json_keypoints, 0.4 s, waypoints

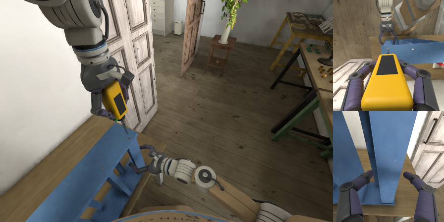R 351 121 211, 43 84 -34, 89 -46 0, 69, tips 0 -43 146, 0 43 146. L 353 128 522, -2 -2 -100, -88 47 1, 34, tips 0 25 145, 0 -26 146. Base. Camera 93 -2 802, 66 -2 -75, -4 -100 0
{"right": {"points": [299.6, 21.0, 251.7, 311.1, 141.7, 210.7, 390.5, 101.2, 210.4], "thumb": [0.0, -42.5, 146.0], "index": [0.0, 43.1, 146.3]}, "left": {"points": [355.1, 129.8, 642.3, 329.1, 140.6, 522.6, 377.0, 114.8, 522.2], "thumb": [0.0, 24.7, 144.8], "index": [0.0, -26.3, 145.9]}, "base": [0.0, 0.0, 0.000]}

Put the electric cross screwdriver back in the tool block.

{"right": {"points": [290.4, 1.5, 265.2, 301.0, 120.4, 219.0, 380.3, 79.9, 218.8], "thumb": [0.0, -42.9, 146.2]}, "left": {"points": [355.8, 177.1, 658.1, 336.3, 184.4, 538.3, 371.3, 165.6, 538.0], "thumb": [0.0, -12.2, 125.9], "index": [0.0, 25.8, 113.7]}}
